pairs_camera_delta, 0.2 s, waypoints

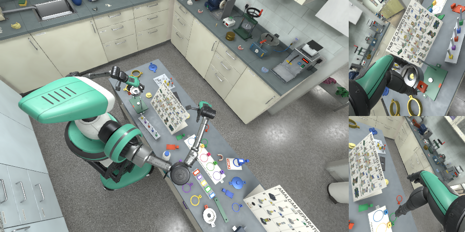R 158 -21 1027, -10 45 89, 21 -86 46, 96, tips 15 -12 123, 21 106 124, 4 106 125, -13 107 122, -28 104 102. L -291 -196 1202, -11 33 94, -99 -1 -11, 79, tips 15 0 126, 24 -95 127, 6 -93 125, -11 -43 56, -22 -42 51. Base. Camera 1214, 10 -45 -88

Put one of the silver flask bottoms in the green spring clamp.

R: position x=-2 y=+0 z=-1 rotation rx=+0.1 ry=+0.1 rz=+0.0 thumb thumb_x=+0 thumb_y=+0 thumb_z=+0 index index_x=+0 index_y=+0 index_z=+0 ring ring_x=+0 ring_y=+0 ring_z=+0 little little_x=+0 little_y=+0 little_z=+0 | L: position x=-11 y=+54 z=+100 rotation rx=+0.6 ry=-0.7 rz=-0.6 grip=-14 thumb thumb_x=+0 thumb_y=-17 thumb_z=+1 index index_x=-1 index_y=+4 index_z=+1 middle middle_x=+0 middle_y=+13 middle_z=-1 ring ring_x=+0 ring_y=+0 ring_z=+0 little little_x=+1 little_y=+1 little_z=+1 | base forward=+0 left=-1 turn_left=+0.0
